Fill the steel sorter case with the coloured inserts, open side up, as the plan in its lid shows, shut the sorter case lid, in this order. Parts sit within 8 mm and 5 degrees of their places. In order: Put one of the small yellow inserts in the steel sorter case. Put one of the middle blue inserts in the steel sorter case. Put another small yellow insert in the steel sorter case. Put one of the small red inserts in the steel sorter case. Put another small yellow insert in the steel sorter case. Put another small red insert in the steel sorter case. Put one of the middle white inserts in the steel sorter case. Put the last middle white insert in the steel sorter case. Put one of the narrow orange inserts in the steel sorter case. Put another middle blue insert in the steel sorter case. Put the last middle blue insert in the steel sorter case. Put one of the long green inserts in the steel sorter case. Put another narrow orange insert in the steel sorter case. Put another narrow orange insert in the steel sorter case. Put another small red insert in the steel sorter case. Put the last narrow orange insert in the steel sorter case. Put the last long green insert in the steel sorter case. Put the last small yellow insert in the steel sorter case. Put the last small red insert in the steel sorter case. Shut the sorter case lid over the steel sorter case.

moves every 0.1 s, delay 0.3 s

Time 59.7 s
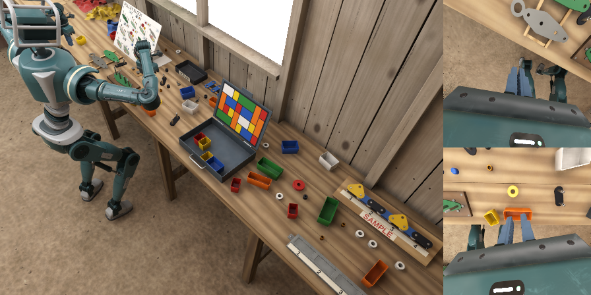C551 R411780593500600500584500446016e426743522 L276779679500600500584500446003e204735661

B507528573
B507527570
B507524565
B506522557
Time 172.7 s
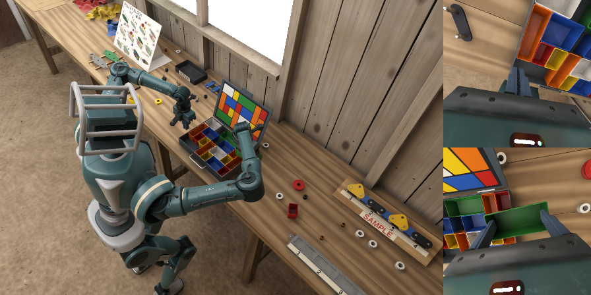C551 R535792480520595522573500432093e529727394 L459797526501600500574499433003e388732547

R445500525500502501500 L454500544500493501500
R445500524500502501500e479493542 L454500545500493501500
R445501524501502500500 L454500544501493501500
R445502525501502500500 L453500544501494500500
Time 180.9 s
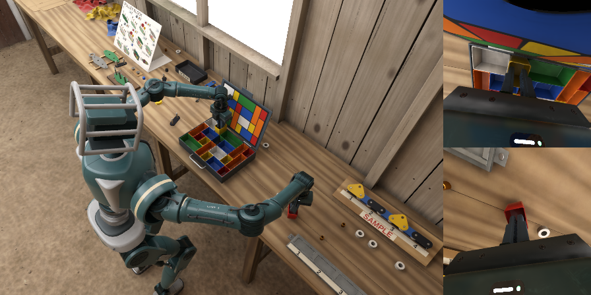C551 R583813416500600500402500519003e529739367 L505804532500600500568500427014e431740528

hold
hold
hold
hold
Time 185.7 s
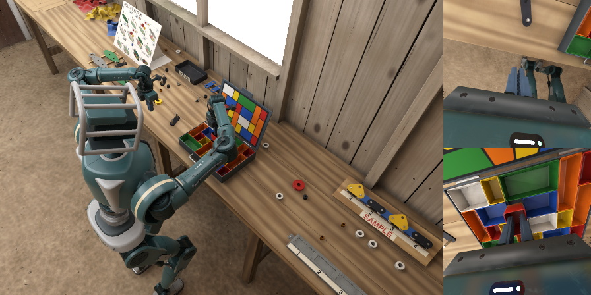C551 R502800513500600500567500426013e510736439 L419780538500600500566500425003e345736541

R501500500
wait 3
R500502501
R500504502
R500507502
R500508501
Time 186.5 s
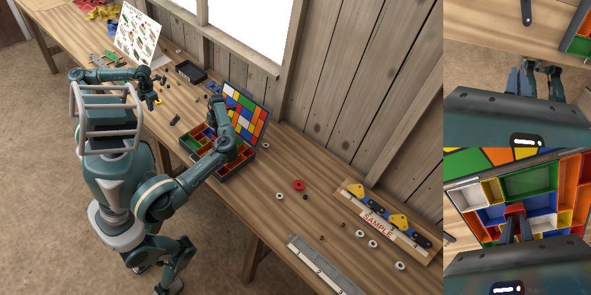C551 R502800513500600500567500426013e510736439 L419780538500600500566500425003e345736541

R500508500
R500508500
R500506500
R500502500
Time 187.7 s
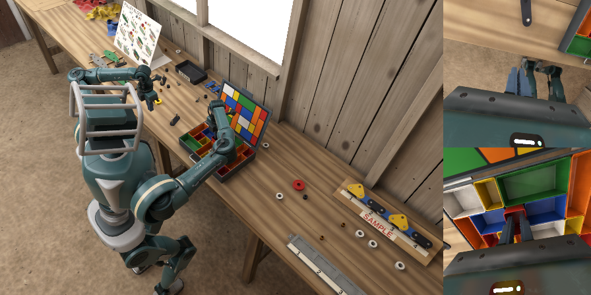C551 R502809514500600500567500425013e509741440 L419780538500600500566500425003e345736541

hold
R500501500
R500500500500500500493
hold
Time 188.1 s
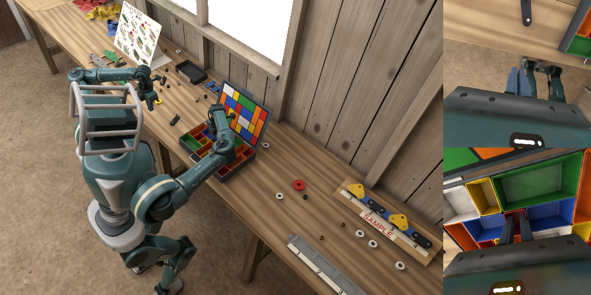C551 R502814514500600500567500426013e509743441 L419780538500600500566500425003e345736541

hold
hold
hold
hold
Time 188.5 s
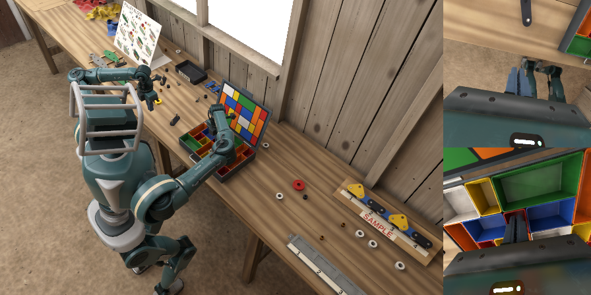C551 R502814514500600500567500426003e509743441 L419780538500600500566500425003e345736541

R500490500
R501477501
R504461503503500497500
R509449506506500494540
R516445510509500490540
R521446514512500486540
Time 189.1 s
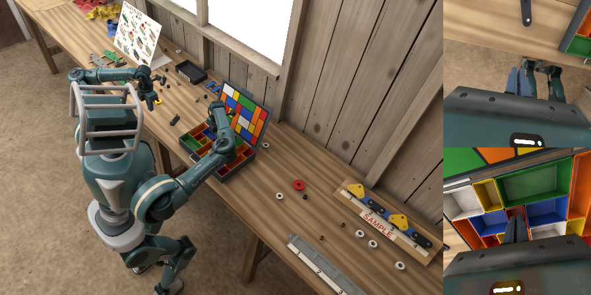C551 R502807514501600501567500426003e509740440 L419780538500600500566500425003e345736541

R526447517514500484540
R529448519515500483540
R530448520515500483540
R530448520515500483540
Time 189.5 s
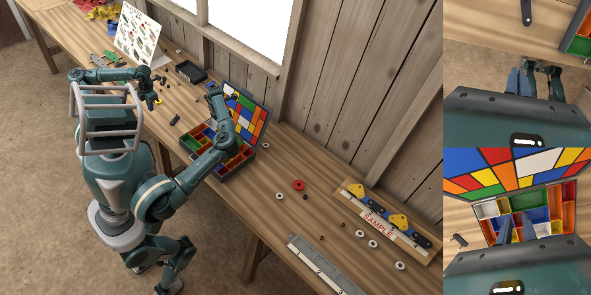C551 R510783520518597517567500426026e510727437 L419780538500600500566500425003e345736541

R530449520514500485540
R528452518512500487535
R521462514508500491500
R514475509504500495500
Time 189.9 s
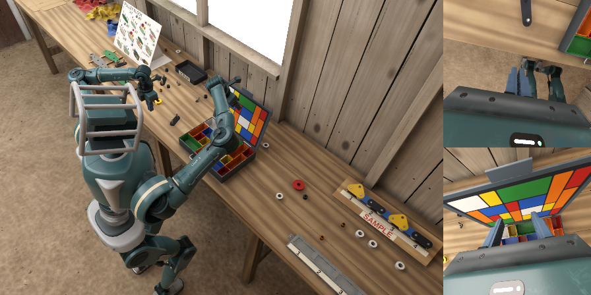C551 R523760528542583537567500426062e508716433 L419780538500600500566500425003e345736541

R507488505
hold
hold
hold
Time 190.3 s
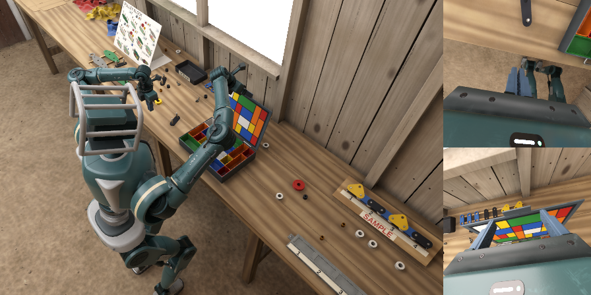C551 R532745534551573545567500426092e505712434 L419780538500600500566500425003e345736541

hold
hold
hold
R500501500
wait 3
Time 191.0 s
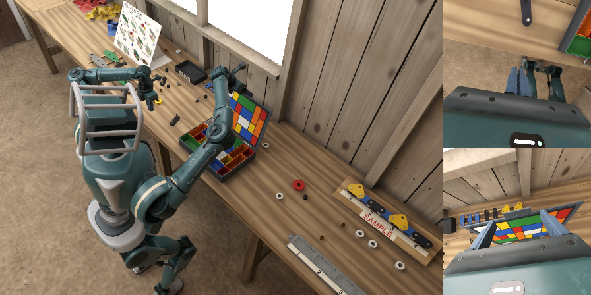C551 R532745534551573545567500426092e505712434 L419780538500600500566500425003e345736541

R503505503
R507510507
R509514509
R510513509
R508511507
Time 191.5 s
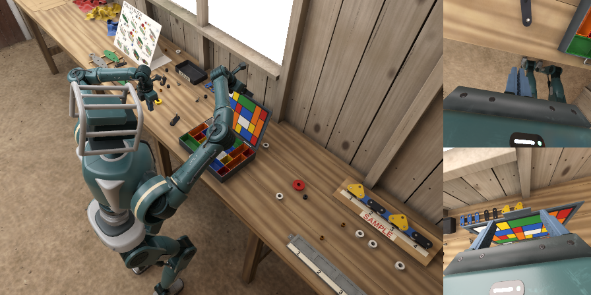C551 R532746534551573545567500425092e505713435 L419780538500600500566500425003e345736541

R505508505
R503505502
R501501501
hold
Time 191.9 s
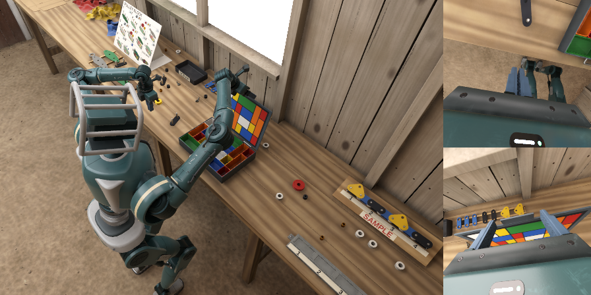C551 R536751538551573545567500426092e504717438 L419780538500600500566500425003e345736541

R500500500500500500463
hold
hold
hold
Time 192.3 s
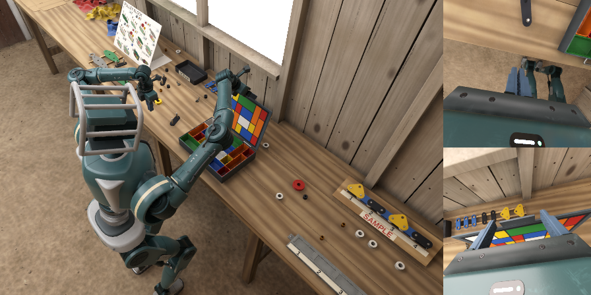C551 R537753539551573545567500426092e504718439 L419780538500600500566500425003e345736541

hold
hold
hold
hold
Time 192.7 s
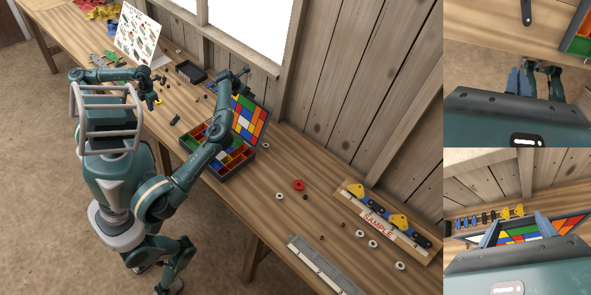C551 R537753539551573545567500425070e504718439 L419780538500600500566500425003e345736541

hold
hold
R499499500
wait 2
R494497495499499501500
R487494489498499502500
R478492481497499504500
R472492475495499505500
R467494471494499505500e506481481
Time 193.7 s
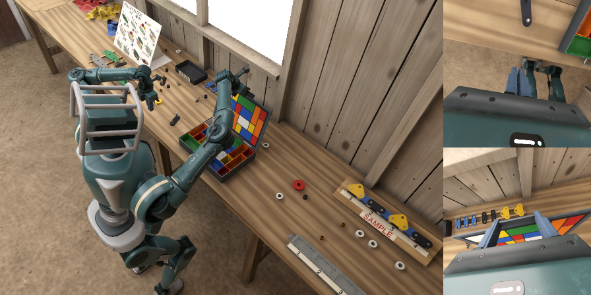C551 R536752537550574545566500425070e504718438 L419780538500600500566500425003e345736541

R464497468493499506500
R462502466493499506500
R461507465493499506500
R461513465493499506500
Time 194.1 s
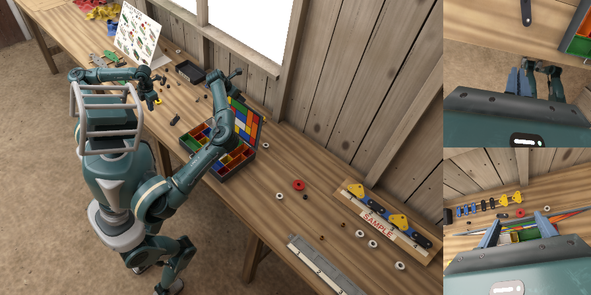C551 R523749526545580541567501425070e508711430 L419780538500600500566500425003e345736541

R462517466492500506500
R464522468492500507500
R466527470492499507500e504501494
R468532471492499506500
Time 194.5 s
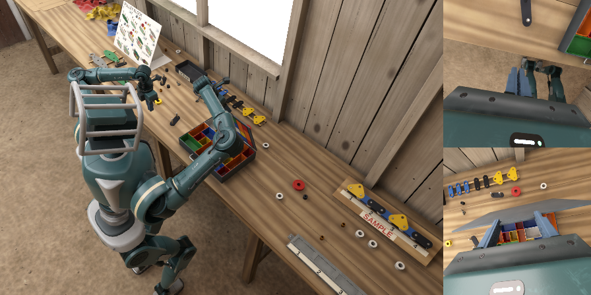C551 R506753511537586534567501426070e511707422 L419780538500600500566500425003e345736541

R470536473493500506500
R473540476492500507500
R476543479492500507500
R480544482493500506500
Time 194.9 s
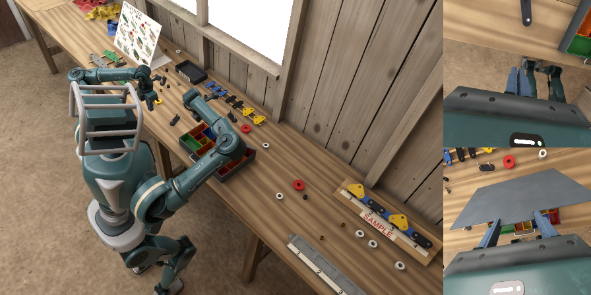C551 R492765498528592526567501426070e513707419 L419780538500600500566500425003e345736541

R484544486493500506500
R487544489493500506500e502520512
R490543492494500505500
R493538495494500504500
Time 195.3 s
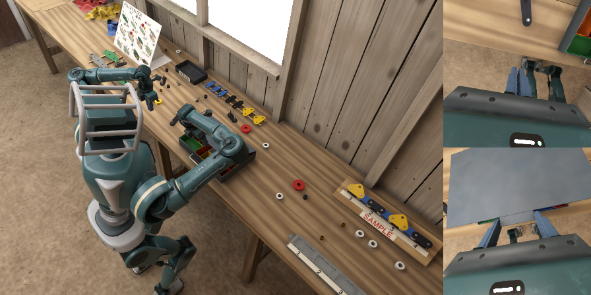C551 R481784488518597518567501426070e516714420 L419780538500600500566500425003e345736541

R496532497495500504500
R498526499496500503500
R499521500497500503500
R499515501498500502500
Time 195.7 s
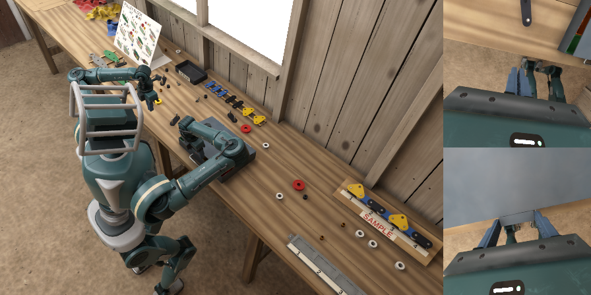C551 R477801485511599510567500426070e518723424 L419780538500600500566500425003e345736541

R500511501498500501514
hold
R500503501
R500501500
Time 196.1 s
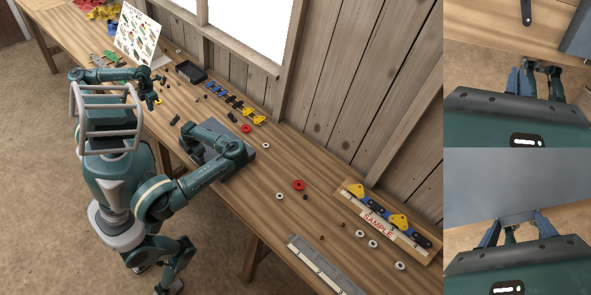C551 R477809484508599507567500426070e518729426 L419780538500600500566500425003e345736541

hold
hold
R500489500 L500500500500500500540
R500477500 L500500500500500500540
R500466500 L500500500500500500540
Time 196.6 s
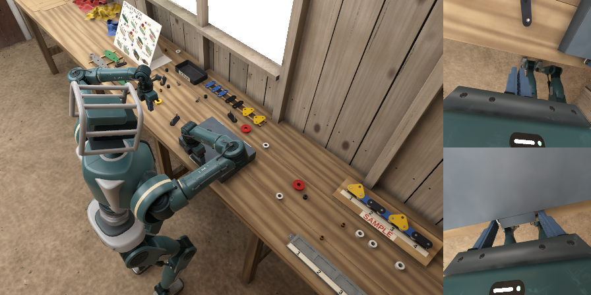C551 R477810484508600506567500426084e518730427 L419780538500600500566500425003e345736541

R500459500e498477491 L500500500500500500540
R500456500e497476491 L500500500500500500540
R500458500e497479491 L500500500500500500535
R500467500 L500500500
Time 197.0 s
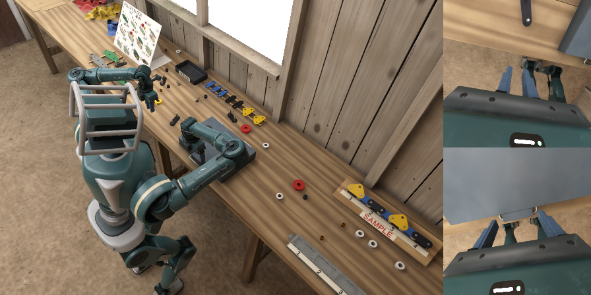C551 R477801485507600506567500426084e518725425 L419780538500600500566500425026e345736541

R500476500
R500487500
hold
hold
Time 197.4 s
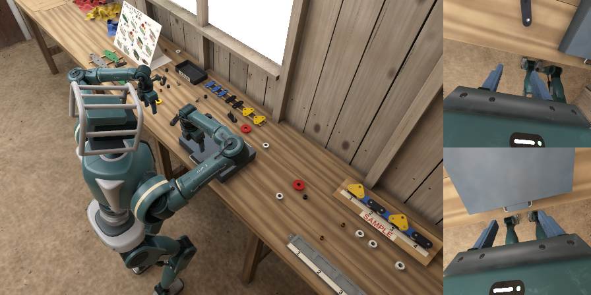C551 R477784485507600506567500426084e517716421 L419780538500600500566500425062e345736541

hold
hold
hold
hold
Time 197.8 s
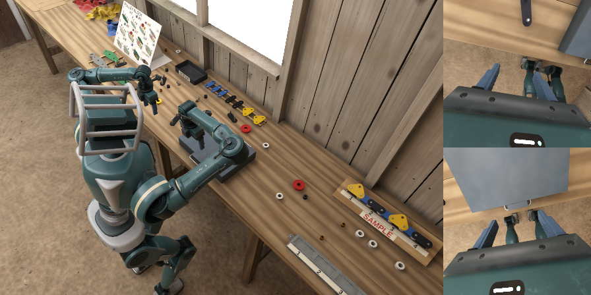C551 R477780485507600506567500426084e516715421 L419780538500600500566500425070e345736541

hold
hold
hold
hold
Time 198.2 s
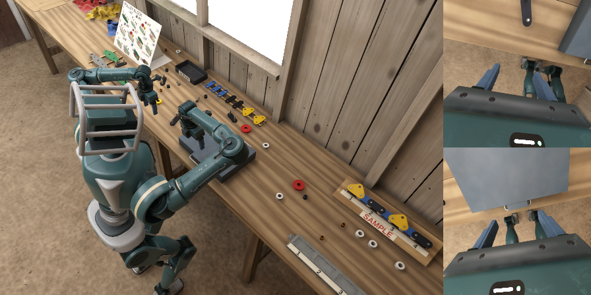C551 R477780485507600506567500426084e516715421 L419780538500600500566500425070e345736541

hold
hold
hold
hold
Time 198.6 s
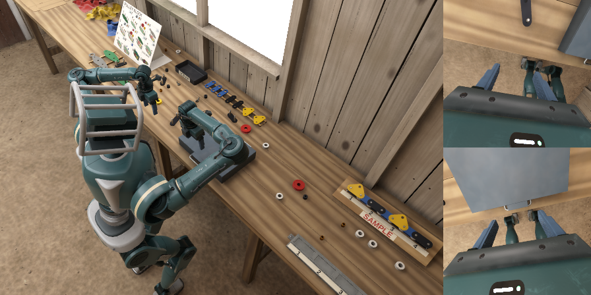C551 R477780485507600506567500426084e516715421 L419780538500600500566500425070e345736541

done
